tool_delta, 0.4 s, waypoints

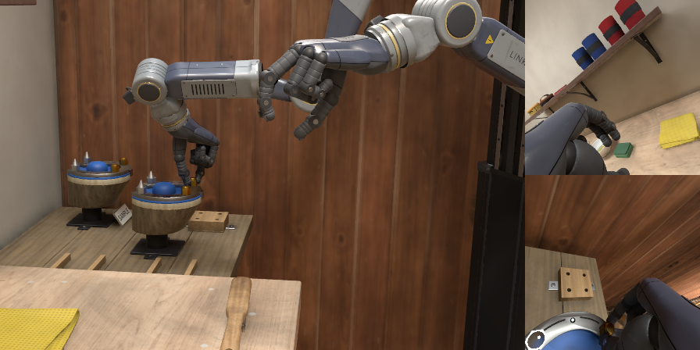R -136 358 1480, 0 100 0, 68 0 73, 4, tips 16 34 124, 15 60 125, 7 45 63, -10 43 55, -22 42 50. L 31 141 898, -48 87 -13, 82 50 29, 36, tips 15 -21 125, 24 -72 125, 6 -72 125, -10 -40 66, -21 -39 59. Base. Camera 501, 0 23 97, 100 -2 0

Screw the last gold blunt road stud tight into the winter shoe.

R502500497500500494496t501508497i502491498m500500500r500500500l500500500 L500500500500500500499t500500500i500500500m500500500r500500499l500500500 B500500500
